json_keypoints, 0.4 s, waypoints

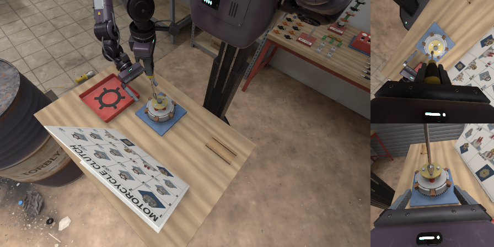R 341 -179 936, 0 84 -54, 100 0 0, 110. L 340 -116 1112, 0 0 -100, 79 61 0, 29. Base. Camera 611 255 1539, -38 -28 -88, -65 76 4
{"right": {"points": [340.8, -279.6, 1001.3, 276.2, -178.5, 936.4, 405.7, -178.7, 936.4]}, "left": {"points": [340.5, -116.1, 1231.5, 359.8, -101.4, 1111.5, 320.8, -131.2, 1111.6]}, "base": [0.0, 0.0, 0.000]}

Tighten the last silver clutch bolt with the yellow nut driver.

{"right": {"points": [340.5, -279.5, 1001.4, 275.9, -178.4, 936.6, 405.5, -178.6, 936.6]}, "left": {"points": [339.6, -117.0, 1231.3, 339.5, -107.2, 1111.3, 339.1, -127.4, 1111.3]}, "base": [0.0, 0.1, 0.000]}
